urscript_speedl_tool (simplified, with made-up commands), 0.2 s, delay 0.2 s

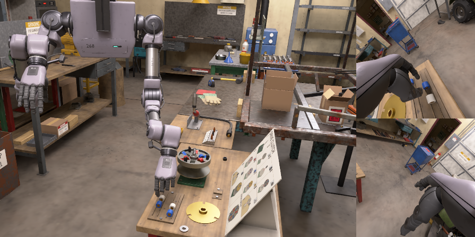R -474 378 1068, 0 100 0, 14 0 -99, 96, tips 15 -12 123, 26 105 124, 5 106 125, -16 106 122, -40 102 103. L -38 701 1031, 0 100 0, 15 0 99, 12, tips 14 -28 124, 22 -65 126, 5 -43 74, -11 -40 66, -27 -38 60. Base. Camera 778, 1 36 93, 100 -4 0

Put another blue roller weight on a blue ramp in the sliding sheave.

right: speedl(in_tool([0.000, 0.000, 0.000, 0.00, 0.00, 0.00]), a=5)
right: rq_move(0)
right: set_thumb([0.000, 0.000, 0.000])
right: set_index([0.000, 0.000, 0.000])
right: set_middle([0.000, 0.000, 0.000])
right: set_ring([0.000, 0.000, 0.000])
right: set_little([0.000, 0.000, 0.000])
left: speedl(in_tool([0.002, -0.002, 0.003, 0.02, 0.01, 0.03]), a=5)
left: rq_move(225)
left: set_thumb([0.000, 0.000, 0.000])
left: set_index([0.000, 0.000, 0.000])
left: set_middle([0.000, 0.000, 0.000])
left: set_ring([0.000, 0.000, 0.000])
left: set_little([0.000, 0.000, 0.000])
set_base([0.000, 0.000, 0.00])
